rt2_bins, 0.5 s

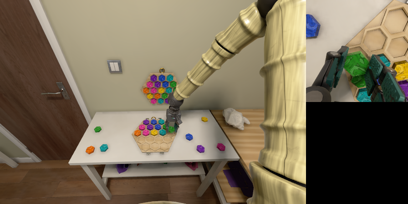R 614 -256 64, 0 0 -100, 19 98 0, 43. Base. Head -13 36. Camera 135 -20 660, 79 -18 -59, -22 -97 0

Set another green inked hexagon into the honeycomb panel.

0 128 127 109 126 127 128 174 128 128 128 128 128
